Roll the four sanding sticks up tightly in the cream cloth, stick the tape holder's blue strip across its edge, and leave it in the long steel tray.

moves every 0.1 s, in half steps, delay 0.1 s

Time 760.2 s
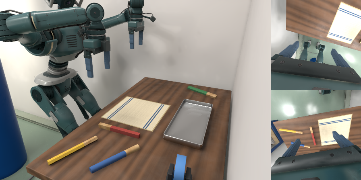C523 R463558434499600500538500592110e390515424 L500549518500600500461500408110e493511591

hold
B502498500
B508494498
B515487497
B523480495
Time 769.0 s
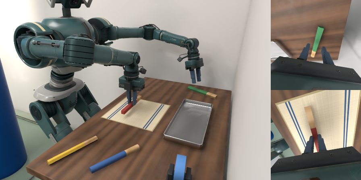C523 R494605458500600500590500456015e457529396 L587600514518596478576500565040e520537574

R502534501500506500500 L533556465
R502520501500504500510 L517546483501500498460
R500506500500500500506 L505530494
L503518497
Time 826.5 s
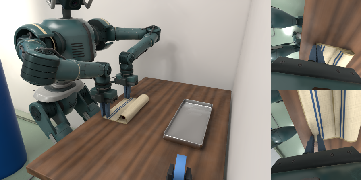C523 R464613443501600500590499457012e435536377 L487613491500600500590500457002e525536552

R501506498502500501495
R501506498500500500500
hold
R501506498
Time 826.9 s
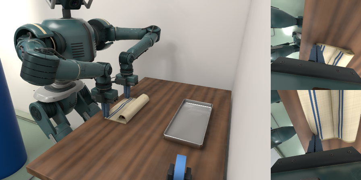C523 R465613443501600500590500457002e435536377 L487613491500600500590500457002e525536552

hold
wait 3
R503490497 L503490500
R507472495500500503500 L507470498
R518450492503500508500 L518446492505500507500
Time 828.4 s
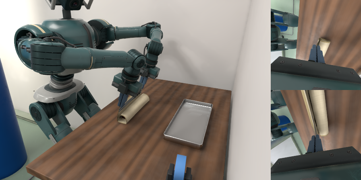C523 R484596434469594515585535460002e441531381 L507595482469594514585534460002e525532548

R529540485515500532500 L532542485516500533500
R522544487513500530500 L525546490515500529500
R516536490512500526500 L519538493513500525500
R507522495505500515500 L510522495508500515500
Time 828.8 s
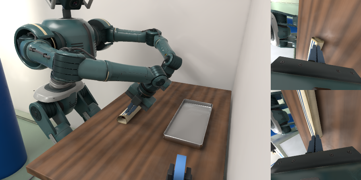C523 R490603431447581526573559465002e451539390 L514603478447581525573558465002e524540535

R501508498
L500502500
hold
hold
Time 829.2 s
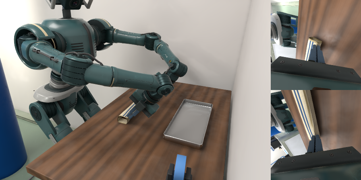C523 R491606430442577527569564467002e454543393 L515606478442577528569564467002e523544531

hold
hold
hold
hold
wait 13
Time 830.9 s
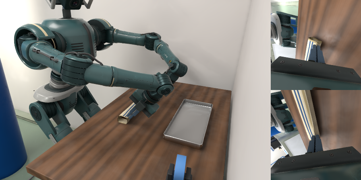C523 R491606430442577527569564467002e454542393 L515606478442577528569564468002e523544531

hold
hold
hold
hold
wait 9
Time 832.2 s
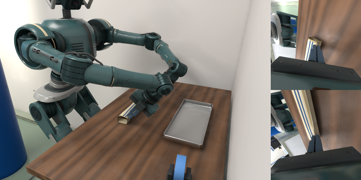C523 R491606430442577527569564467002e454542393 L515606478442577528569564468002e523544531

hold
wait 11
R500500500502500501510 L500500500500500500510
hold
R500500500500500500500
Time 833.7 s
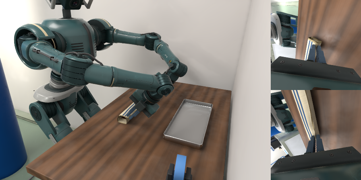C523 R491606430442576528569564467010e454543393 L515606478442577528569564468011e523544531

R500500500
hold
hold
R503496500498500496500 L503496500497500497500
R512480495493500483500 L511480496490500484500
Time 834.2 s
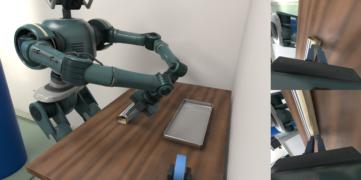C523 R491606430442577528569564467012e454543393 L515606478442577527570564467012e523544531

R522464490487494470520 L515462498487500470511
R531456482485478463500 L503450524486500467500
R540456479486460464500 L488448553487500470500
R547454477489448464500 L480444572485500471500
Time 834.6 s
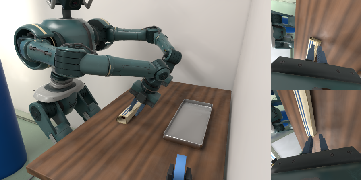C523 R497598427459590515585544471027e452535390 L517598481459589520581546462012e525536540

R547454477493442462500 L474442578487502473500
R546454474499442462500 L472442581487502473500
R549456474502442462500 L472442581488502474500
R548456475506442463500 L473442580488502474500
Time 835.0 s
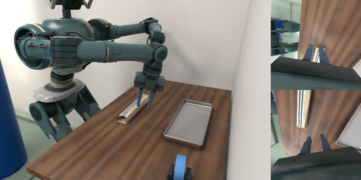C523 R507588422483599499598517509032e450527389 L511585497479597510588523458023e523526564

R548456475510442464500 L473446577490500475500
R546456474513440464500 L476454567490500478500
R546456474517440465500 L482464551493502483500
R549458474522442469500 L491478532497502492500
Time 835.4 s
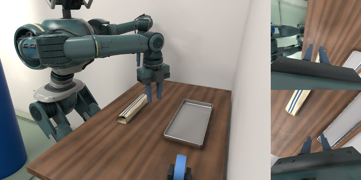C523 R517579417510599506586489550032e444525384 L506574512497600501590503456023e514522585

R549458474525442471500 L497490516498500496500
R548458475528442474500 L499496507
R546456474529442475500
R544460477530446481500 L500500500
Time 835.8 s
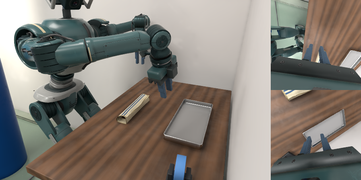C523 R528569411522592532553461575032e441529381 L505572516500600499590499456023e511523591

R537466482526454485500
R525478490516468490500
R510490495507486495500
R503496497501496498500
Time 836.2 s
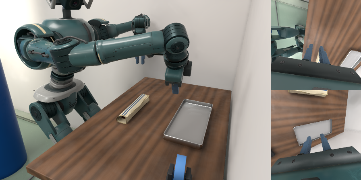C523 R534563408518583553526445579032e451531389 L505572516500600500590500456023e511523591

hold
R501500498500500500500
hold
hold
hold
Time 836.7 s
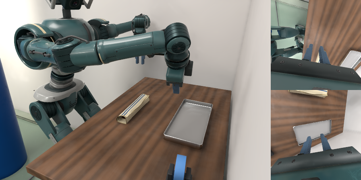C523 R534563408517583553525444579032e452531390 L505572516500600500590500456023e511523590

B501496500
B502489500
B504482500
B506476500
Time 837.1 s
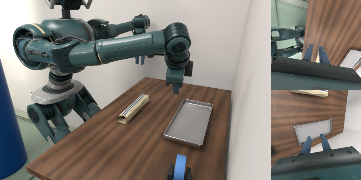C523 R534563405517583553526444579032e451531388 L504572513500600500590500456023e510523589

R500500500 B508470500
B509468500
B509467500
B508469500
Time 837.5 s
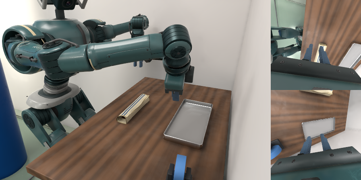C523 R531563392517583553526444579032e449531376 L502572500500600500590500456023e508523576

B507472500
B505478500
B503485500
B502493500
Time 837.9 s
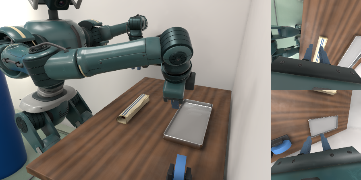C523 R528563380517583553526444579032e446531364 L499572488500600500590500456023e505523564

hold
B500500500
B500498500
B501497500
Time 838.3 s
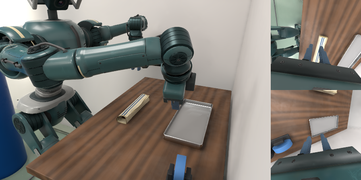C523 R528563380517583553526444579032e446531362 L499572488500600500590500456023e505523562

B501496500
B501495500
B501494500
B502494500
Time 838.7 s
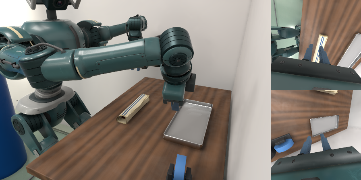C523 R528563378517583553526444579032e445531360 L499572486500600500590500456023e504523561

B502493500
B502492500
B502492500
B502491500
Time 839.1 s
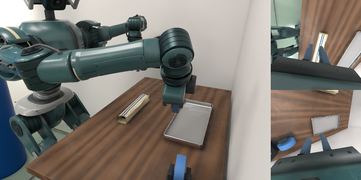C523 R527563375517583553526444579032e445531357 L498572483500600500590500456023e504523558

B502491500
B503490500
B503490500
B503490500
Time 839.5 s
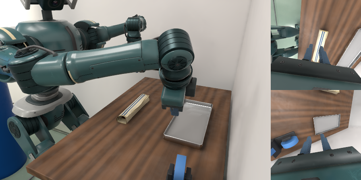C523 R526563371517583553526444579032e444531353 L497572478500600500590500456023e503523554

B502490500
B502490500
B503489501
B503489500
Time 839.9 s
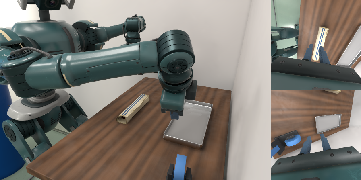C523 R525563366517583553526444579032e443531349 L496572474500600500590500456023e502523549

B503489500
R500500500 B503490500
B502491500
B502491500
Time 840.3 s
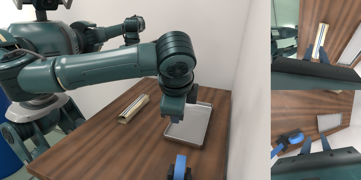C523 R525563362517583553526444579032e442531344 L495572469500600500590500456023e501523545

B502491500
B503491500
B502492500
B502493500
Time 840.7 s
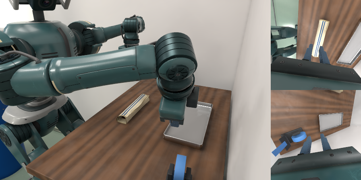C523 R524563358517583553526444579032e441531340 L494572466500600500590500456023e500523541

B501493500
B501494500
B501495500
B502496500
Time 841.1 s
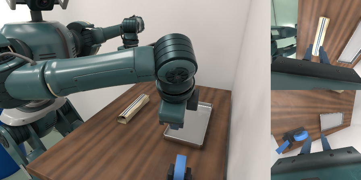C523 R523563355517583553526444579032e440531338 L494572463500600500590500456023e499523538

B501497500
B501498500
B500498500
hold
